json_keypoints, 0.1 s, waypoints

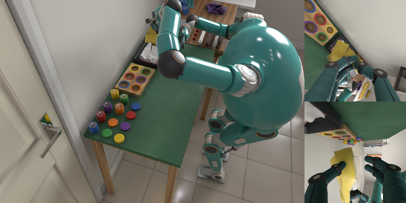R 451 -106 145, 28 93 -22, -96 28 0, 44, tips 0 -31 145, 12 30 147, -12 30 146. L 517 -9 334, 49 -51 -71, 49 -51 71, 0, tips 0 1 142, 12 -1 145, -12 -3 146. Base. Camera 181 1010 1009, 21 -62 -76, -94 -33 1
{"right": {"points": [417.9, -217.7, 171.5, 481.7, -114.5, 144.7, 420.3, -96.5, 144.4], "thumb": [0.0, -30.9, 145.5], "index": [11.5, 30.1, 146.7], "middle": [-11.5, 30.3, 146.4]}, "left": {"points": [458.2, 52.2, 419.0, 521.7, -14.5, 341.4, 512.0, -4.3, 327.2], "thumb": [0.0, 1.4, 142.4], "index": [11.5, -1.5, 144.5], "middle": [-11.5, -3.3, 146.2]}, "base": [0.0, 0.0, 0.000]}

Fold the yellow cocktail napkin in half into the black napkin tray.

{"right": {"points": [417.9, -205.4, 174.7, 490.4, -107.9, 148.8, 430.6, -84.6, 148.6], "thumb": [0.0, -31.5, 145.3], "index": [11.5, 30.9, 146.8], "middle": [-11.5, 30.4, 146.4]}, "left": {"points": [456.3, 38.6, 418.7, 531.9, -13.8, 340.9, 520.3, -5.8, 326.8], "thumb": [0.0, -24.3, 124.5], "index": [11.5, 19.0, 132.6], "middle": [-11.5, 19.3, 132.3]}, "base": [-0.4, 0.1, 0.000]}
